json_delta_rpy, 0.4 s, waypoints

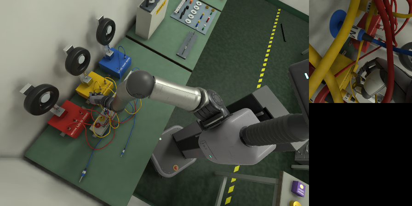R 436 -532 89, -12 -86 -50, 99 -14 0, 0, tips 15 28 90, 16 45 92, 6 37 54, -9 34 49. Base. Camera 428 -128 891, -31 -24 -92, -86 48 17

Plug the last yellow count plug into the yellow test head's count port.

{"arm": {"position": {"x": 0.0, "y": 0.0, "z": 14.0}, "rotation": {"roll": 0.1, "pitch": 0.1, "yaw": 0.0}, "thumb": {"thumb_x": 2.3, "thumb_y": 21.1, "thumb_z": -13.1}, "index": {"index_x": 4.3, "index_y": -20.2, "index_z": -17.0}, "middle": {"middle_x": 0.0, "middle_y": 1.0, "middle_z": -2.0}, "ring": {"ring_x": 0.0, "ring_y": 1.0, "ring_z": -2.0}}, "base": {"forward": -0.1, "left": 0.0, "turn_left": 0.0}}
